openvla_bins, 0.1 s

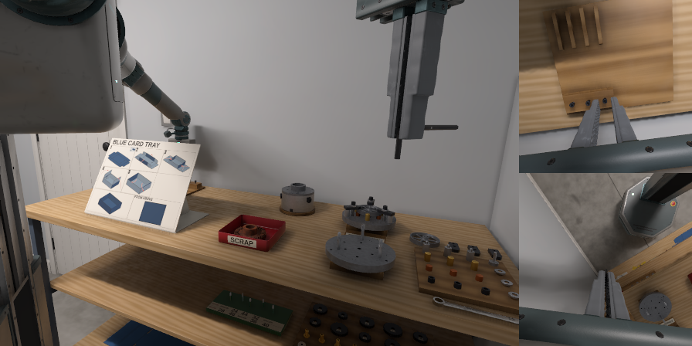R 155 -48 316, -1 98 21, -42 -20 89, 4. L -370 0 1449, -1 98 21, -91 -10 40, 22. Base. Camera 390, 1 -98 -21

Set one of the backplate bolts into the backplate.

128 128 128 128 128 128 0 128 128 128 128 128 128 44 128 128 128
